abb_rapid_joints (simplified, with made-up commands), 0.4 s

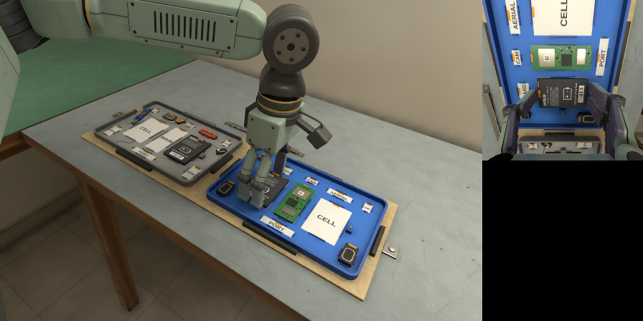R joints -37 106 86 117 74 86 30, 623 -166 21, 0 0 -100, -94 33 0, 87. Torso joints 587. Camera 219 -205 381, 77 16 -62, 26 -96 7
MoveAbsJ [-37.1,106.0,86.4,116.5,74.3,86.2,29.9], v10, fine, tool0;
g_MoveTo 86.8;
Set_torso [586.8];

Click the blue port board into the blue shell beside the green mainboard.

MoveAbsJ [-37.2,107.1,84.5,115.8,72.6,87.5,30.3], v50, fine, tool0;
